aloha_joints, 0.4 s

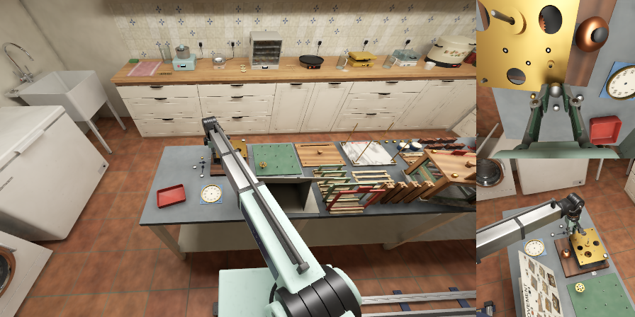R joints -21 85 172 172 0 -85 -78, 800 283 109, 0 0 -100, -99 -16 0, 23. Torso joints 711. Base. Head -2 48. Camera 34 167 900, 67 -3 -74, -4 -100 0
[-0.360, 1.491, 0.172, 0.172, 0.003, -1.491, -1.368, 0.24, 0.711, 0.000, 0.000, 0.000, -0.043, 0.831]

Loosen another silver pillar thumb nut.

[-0.359, 1.491, 0.172, 0.172, 0.002, -1.494, -2.434, 0.00, 0.711, 0.000, 0.000, 0.000, -0.043, 0.831]
